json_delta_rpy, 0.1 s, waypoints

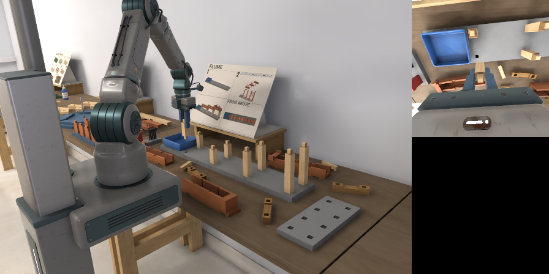R 492 270 150, -1 0 -100, -1 -100 0, 21. Base. Camera -329 -837 548, 61 73 -32, 75 -66 -5

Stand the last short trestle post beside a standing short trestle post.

{"arm": {"position": {"x": 2.8, "y": 10.8, "z": -35.0}, "rotation": {"roll": 0.2, "pitch": -0.6, "yaw": 0.4}, "grip": 0.09}, "base": {"forward": 0.2, "left": 0.0, "turn_left": 0.0}}
